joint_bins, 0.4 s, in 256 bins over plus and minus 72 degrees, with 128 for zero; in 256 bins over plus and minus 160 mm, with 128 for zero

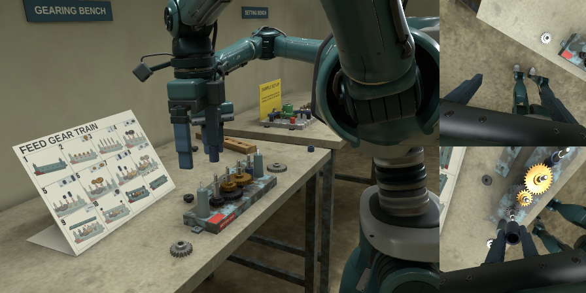R joints 101 24 -101 103 -82 82 -47, 423 -56 200, 0 0 -100, -83 -56 1, 26. L joints -14 129 27 129 -55 73 -132, 325 261 307, 0 0 -100, 0 -100 0, 110. Torso joints 484. Base. Camera 97 792 492, 32 -90 -30, -94 -32 -6

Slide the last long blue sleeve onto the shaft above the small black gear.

125 128 126 128 125 125 128 1 128 128 128 128 128 128 128 255 128 128 128 128
